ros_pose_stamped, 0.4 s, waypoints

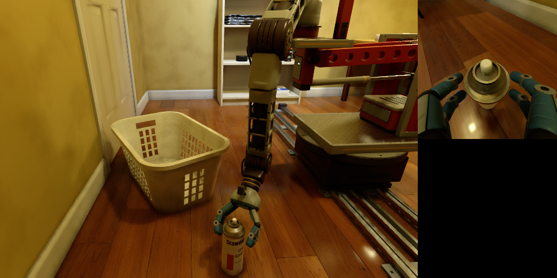R 629 488 133, 41 64 -65, 85 -53 0, 83, tips 18 -51 147, 18 49 147, -18 49 147, -18 -49 147. Camera 746 1048 704, -7 -91 -41, -100 7 0
pose: {position: {x: 0.6286, y: 0.4879, z: 0.1326}, orientation: {x: -0.795, y: -0.439, z: -0.368, w: 0.202}}
gripper: {position: 0.0833}
thumb: {thumb_x: 0.0184, thumb_y: -0.0506, thumb_z: 0.1470}
index: {index_x: 0.0184, index_y: 0.0487, index_z: 0.1470}
middle: {middle_x: -0.0184, middle_y: 0.0488, middle_z: 0.1470}
ring: {ring_x: -0.0184, ring_y: -0.0492, ring_z: 0.1469}

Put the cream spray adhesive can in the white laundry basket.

pose: {position: {x: 0.6285, y: 0.4878, z: 0.1326}, orientation: {x: -0.795, y: -0.439, z: -0.367, w: 0.201}}
gripper: {position: 0.0703}
thumb: {thumb_x: 0.0184, thumb_y: -0.0436, thumb_z: 0.1470}
index: {index_x: 0.0184, index_y: 0.0417, index_z: 0.1469}
middle: {middle_x: -0.0184, middle_y: 0.0417, middle_z: 0.1470}
ring: {ring_x: -0.0184, ring_y: -0.0405, ring_z: 0.1469}
